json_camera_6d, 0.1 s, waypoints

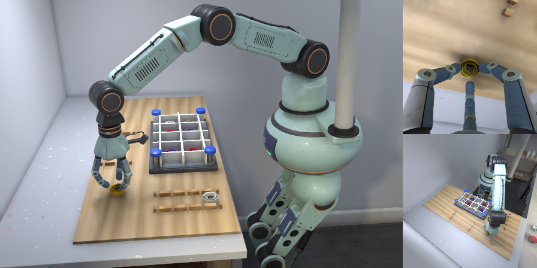R -240 132 1149, 0 89 45, -14 45 -89, 36, tips 0 -26 147, 23 13 147, -22 13 146. Base. Camera 685, 0 -89 -45
{"arm": {"position": [-0.240, 0.132, 1.149], "rotation": [0.991, 0.057, -0.123, -0.136, 0.445, -0.885], "gripper": 0.036, "thumb": [0.000, -0.026, 0.147], "index": [0.023, 0.013, 0.147], "middle": [-0.022, 0.013, 0.146]}, "base": [0.000, 0.000, 0.000]}

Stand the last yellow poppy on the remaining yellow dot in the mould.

{"arm": {"position": [-0.240, 0.141, 1.154], "rotation": [0.991, 0.057, -0.123, -0.136, 0.445, -0.885], "gripper": 0.026, "thumb": [0.000, -0.020, 0.147], "index": [0.018, 0.010, 0.147], "middle": [-0.018, 0.011, 0.146]}, "base": [0.000, 0.000, 0.000]}
